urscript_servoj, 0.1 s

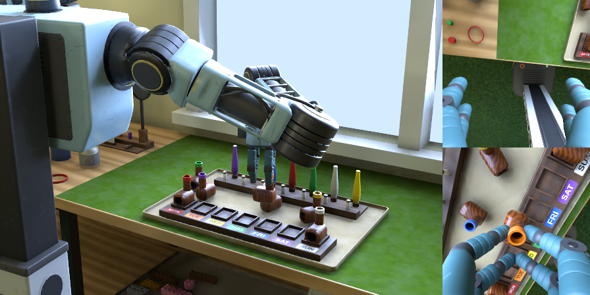R joints 22 62 -32 121 -116 97 24, 389 -288 906, 0 -1 -100, -95 -31 0, 13, tips 19 -13 131, 19 15 131, -19 6 128, -19 -7 128. L joints 94 61 -76 136 -75 101 -14, 323 181 1087, 0 0 -100, 0 -100 0, 112, tips 19 66 131, 19 -66 131, -19 -66 131, -19 66 131. Torso joints 738. Base. Camera -828 -816 1439, 84 43 -33, 46 -89 -1
servoj([0.3827, 1.0852, -0.5630, 2.1119, -2.0328, 1.6936, 0.4217]) # right
rq_move(226) # right
set_thumb([0.019, -0.013, 0.131]) # right
set_index([0.019, 0.015, 0.131]) # right
set_middle([-0.019, 0.006, 0.128]) # right
set_ring([-0.019, -0.007, 0.128]) # right
servoj([1.6471, 1.0723, -1.3260, 2.3770, -1.3174, 1.7596, -0.2376]) # left
rq_move(0) # left
set_thumb([0.019, 0.066, 0.131]) # left
set_index([0.019, -0.066, 0.131]) # left
set_middle([-0.019, -0.066, 0.131]) # left
set_ring([-0.019, 0.066, 0.131]) # left
set_torso([0.738])
set_base([0.000, 0.000, 0.0000])

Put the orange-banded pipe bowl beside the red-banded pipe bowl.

servoj([0.4632, 1.0043, -0.6830, 2.1592, -2.0695, 1.7316, 0.1182]) # right
rq_move(255) # right
set_thumb([0.019, -0.006, 0.128]) # right
set_index([0.019, 0.004, 0.126]) # right
set_middle([-0.019, 0.003, 0.126]) # right
set_ring([-0.019, -0.004, 0.127]) # right
servoj([1.6468, 1.0732, -1.3258, 2.3772, -1.3173, 1.7589, -0.2384]) # left
set_base([0.000, 0.000, 0.0003])
